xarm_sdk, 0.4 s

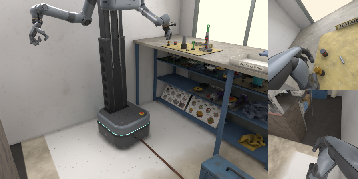R -12 -621 1003, 55 32 -77, -13 -88 -46, 22, tips 17 19 107, 26 73 109, 6 44 75, -13 40 66. L 142 451 911, -1 0 -100, 50 -86 -1, 19, tips 17 -22 108, 26 -71 109, 6 -44 75, -13 -40 66. Base. Camera 1403 -1010 1242, -71 58 -40, 64 77 -2
right.set_servo_cartesian([-12.2, -620.6, 1002.8, -149.4, -25.9, -23.2])
right.set_gripper_position(196)
right.move_thumb(16.9, 19.5, 107.4)
right.move_index(26.3, 72.7, 108.6)
right.move_middle(5.6, 43.5, 75.1)
right.move_ring(-13.1, 40.3, 66.4)
left.set_servo_cartesian([141.5, 450.8, 911.4, -179.7, 0.3, 30.3])
left.set_gripper_position(172)
left.move_thumb(17.1, -21.6, 107.5)
left.move_index(26.2, -71.2, 108.6)
left.move_middle(5.6, -43.8, 74.7)
left.move_ring(-13.1, -40.4, 66.5)
base.move(0.0, 0.0, 0.0)

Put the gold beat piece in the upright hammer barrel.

right.set_servo_cartesian([-12.7, -620.5, 1003.1, -149.4, -25.9, -23.2])
right.set_gripper_position(201)
right.move_thumb(16.8, 18.5, 107.3)
right.move_index(26.1, 72.8, 108.6)
right.move_middle(5.6, 43.7, 75.4)
right.move_ring(-13.3, 40.2, 66.4)
left.set_servo_cartesian([143.0, 451.8, 901.5, -179.7, 0.3, 30.1])
left.set_gripper_position(116)
left.move_thumb(17.1, -25.8, 107.6)
left.move_index(25.2, -66.2, 108.6)
left.move_middle(5.6, -43.8, 74.9)
left.move_ring(-13.3, -40.6, 65.9)
base.move(0.2, 0.0, -0.1)
